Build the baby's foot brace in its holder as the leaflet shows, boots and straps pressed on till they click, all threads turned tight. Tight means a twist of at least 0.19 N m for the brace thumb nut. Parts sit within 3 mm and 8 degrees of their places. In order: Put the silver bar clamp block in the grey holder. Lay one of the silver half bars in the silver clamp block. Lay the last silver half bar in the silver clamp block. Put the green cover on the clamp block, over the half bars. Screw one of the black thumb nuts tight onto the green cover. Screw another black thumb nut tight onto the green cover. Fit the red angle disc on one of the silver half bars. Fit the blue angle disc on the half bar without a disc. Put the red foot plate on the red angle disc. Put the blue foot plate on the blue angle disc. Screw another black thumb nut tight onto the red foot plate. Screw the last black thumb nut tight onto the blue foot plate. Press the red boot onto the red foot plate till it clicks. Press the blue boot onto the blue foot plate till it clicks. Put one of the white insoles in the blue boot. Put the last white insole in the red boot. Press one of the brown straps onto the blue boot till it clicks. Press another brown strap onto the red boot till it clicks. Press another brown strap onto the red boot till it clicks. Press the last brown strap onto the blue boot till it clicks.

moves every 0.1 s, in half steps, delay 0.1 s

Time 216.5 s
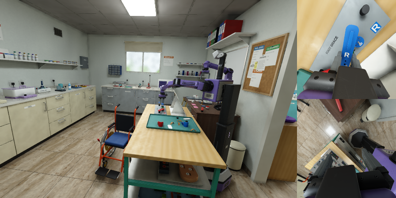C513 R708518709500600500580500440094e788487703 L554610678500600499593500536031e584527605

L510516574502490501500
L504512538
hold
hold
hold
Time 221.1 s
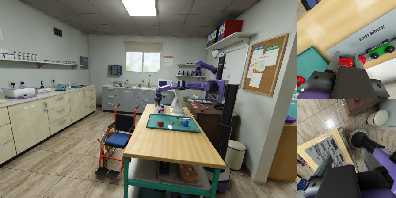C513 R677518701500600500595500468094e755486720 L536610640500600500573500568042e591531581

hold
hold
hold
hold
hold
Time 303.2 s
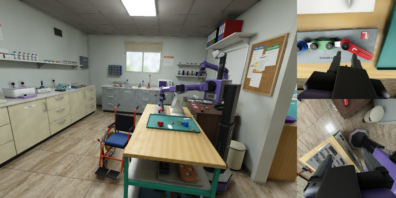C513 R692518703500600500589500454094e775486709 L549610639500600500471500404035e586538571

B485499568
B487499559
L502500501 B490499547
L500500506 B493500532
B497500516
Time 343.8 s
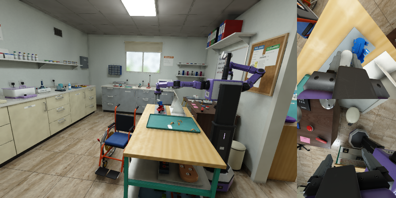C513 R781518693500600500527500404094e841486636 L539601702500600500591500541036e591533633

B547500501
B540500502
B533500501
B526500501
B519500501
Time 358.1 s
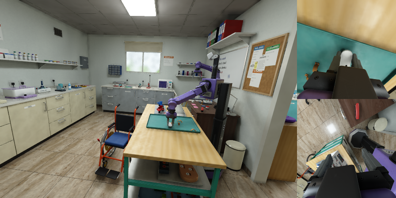C513 R692518745500600500591500459094e771486756 L558622527500600500400500501036e632535550

L450462647500530500500
L448470656500532500500
L447474657501532498500
L448474658501532498500
L449474657501532498500
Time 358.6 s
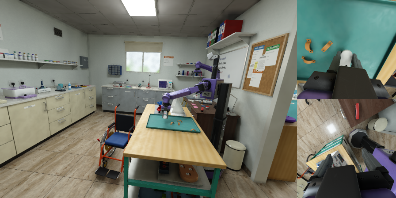C513 R692518745500600500591500459094e771487756 L547615558500600500403500524036e626532553

L448472658500532500500
L449472657500532500500
L448472658500532500500
L448474656502532501500
L449478654502532501500
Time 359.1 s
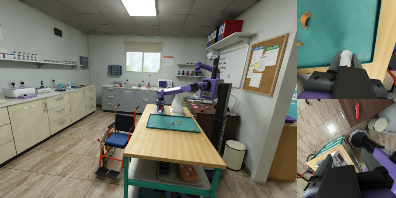C513 R692518745500600500591500459094e771487756 L538610586500600500409500542036e616533560

L456488634502528501500
L467502606500522500500
L478510568500514500500
hold
L495506515
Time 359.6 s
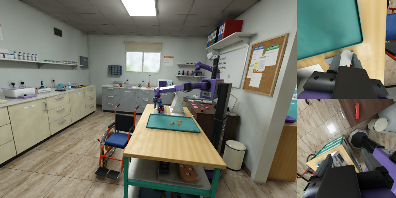C513 R691518745500600500591500459094e771487756 L531609609501600500417501556036e605533574

hold
hold
hold
L502502501
L504508501
L503516500
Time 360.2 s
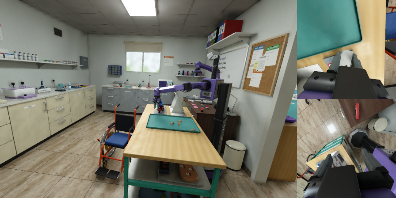C513 R692518745500600500591500459094e771487756 L530610610500600500418500557036e604534575

L503526500
L500530500
L503532503
L511522515
L522512530
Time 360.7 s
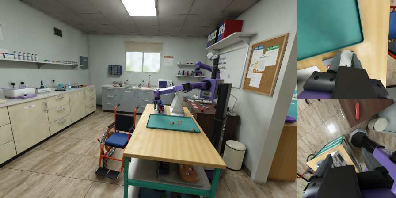C513 R692518745500600500591500459094e771487756 L531614610501600500418500557036e603534576

L530504542
L532500543
L524498534
L513500519500502500500
hold
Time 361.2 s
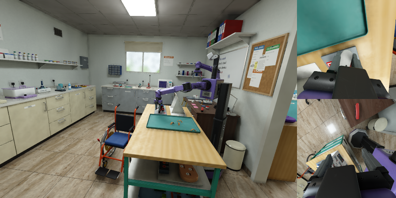C513 R692518745500600500591500459094e771487756 L536616617500600500418500557036e604534575

hold
hold
hold
L502498501500500500510
L500498500500500500507
hold
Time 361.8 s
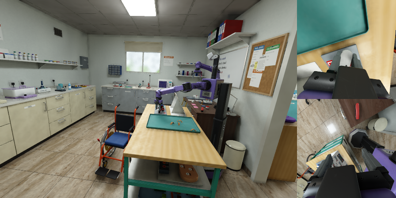C513 R692518745500600500591500459094e771487756 L536616618500600500418500557044e604534575

hold
L495500490
L484500476
L473500461
L466500450
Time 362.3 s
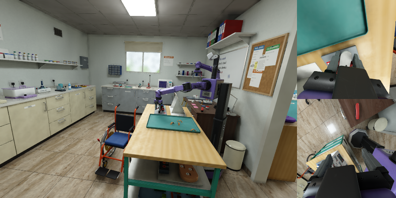C513 R692518745500600500591500459094e771487756 L534616615500600500418500557043e604534576

L476500451
L498500456
L520500464
L531498474
L530498486
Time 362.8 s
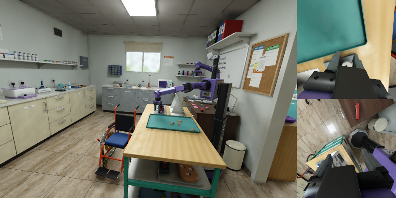C513 R691518745500600500591500459094e771487756 L533616607500600500418500558043e605534574

L527500505
L526500519
L525500529
L524500534
L524500534
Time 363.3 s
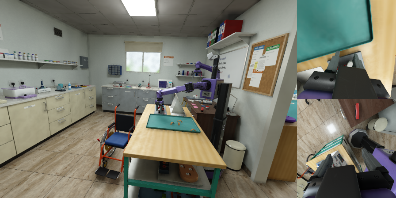C513 R691518745500600500591500459094e771487756 L538616609500600500418500557043e608534570

L519500527
hold
L503498505
L498498496
L495496493
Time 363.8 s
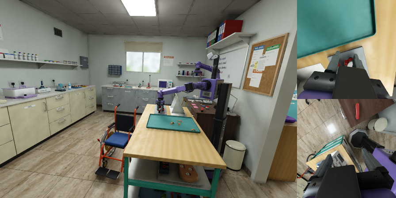C513 R692518745500600500591500459094e771487756 L541616613500600500418500557043e608534569

hold
hold
hold
hold
L501478498499500502485
L504458493
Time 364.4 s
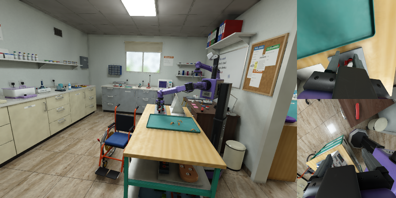C513 R692518745500600500591500459094e771487756 L540615612500600500418500557043e608534569

L520448459500504500500
L538458419500508500500
L555484381500512500500e578494422
L565508360500514500500e591494422
L568526350500514500500e595496429
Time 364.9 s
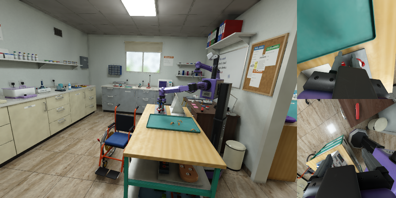C513 R691518745500600500591500459094e771487756 L545608603499600500420499560028e616533561

L569532349498514499500
L571534350498514499500
L571534350498516499500
L571534353500516500500
L569534359500514500500
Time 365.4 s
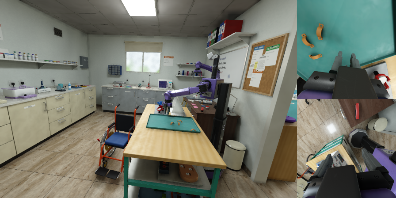C513 R692518745500600500591500459094e772486756 L560614570500600500427500569028e638533547

L558528381500512500500e569510478
L543520410e546512487
L526510446e531510492
L512504474498502499500
L505502491
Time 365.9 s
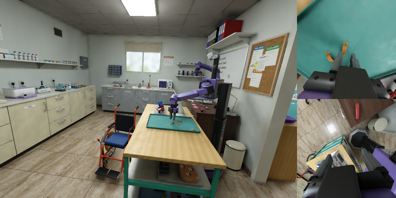C513 R692518745500600500591500459094e771486756 L569619551499600500432499573028e648534544

hold
hold
L500518500
L500536500
L498550499
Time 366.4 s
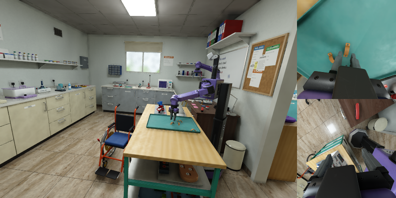C513 R692518745500600500591500459094e771487756 L570620550500600500432500574028e648535544

L498552499
L500540500
hold
hold
hold
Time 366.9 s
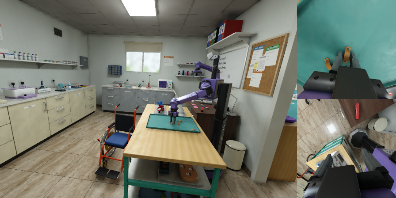C513 R691518745500600500591500459094e771487756 L569628550500600500432500574028e645537545

hold
hold
L500500500500500500472
hold
hold
hold
